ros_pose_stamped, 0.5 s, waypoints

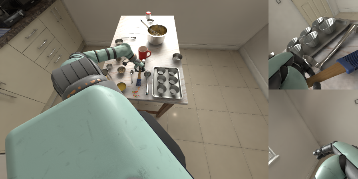R 495 54 1396, 50 83 -25, 85 -53 -8, 81, tips 13 -10 103, 18 89 104, 3 90 105. L 361 399 840, -10 -13 -99, -70 71 -2, 6, tips 15 -25 91, 15 -50 92, 5 -37 55. Head 52 60. Camera 65 54 1416, 25 39 -89, 78 -62 -5
right_pose: {position: {x: 0.4952, y: 0.0540, z: 1.3958}, orientation: {x: -0.704, y: -0.363, z: -0.519, w: 0.323}}
right_gripper: {position: 0.0806}
right_thumb: {thumb_x: 0.0126, thumb_y: -0.0103, thumb_z: 0.1033}
right_index: {index_x: 0.0178, index_y: 0.0890, index_z: 0.1043}
right_middle: {middle_x: 0.0034, middle_y: 0.0896, middle_z: 0.1053}
left_pose: {position: {x: 0.3607, y: 0.3994, z: 0.8404}, orientation: {x: 0.378, y: -0.922, z: 0.040, w: 0.072}}
left_gripper: {position: 0.0057}
left_thumb: {thumb_x: 0.0147, thumb_y: -0.0254, thumb_z: 0.0907}
left_index: {index_x: 0.0150, index_y: -0.0501, index_z: 0.0918}
left_middle: {middle_x: 0.0052, middle_y: -0.0374, middle_z: 0.0546}
head: {pan: 0.900, tilt: 1.052}

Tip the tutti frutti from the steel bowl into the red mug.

right_pose: {position: {x: 0.4950, y: 0.0540, z: 1.3959}, orientation: {x: -0.704, y: -0.363, z: -0.519, w: 0.323}}
left_pose: {position: {x: 0.3530, y: 0.3851, z: 0.8345}, orientation: {x: 0.364, y: -0.928, z: 0.040, w: 0.074}}
left_gripper: {position: 0.0000}
left_thumb: {thumb_x: 0.0153, thumb_y: -0.0298, thumb_z: 0.0891}
left_index: {index_x: 0.0152, index_y: -0.0465, index_z: 0.0901}
left_middle: {middle_x: 0.0051, middle_y: -0.0373, middle_z: 0.0538}
head: {pan: 0.899, tilt: 1.050}
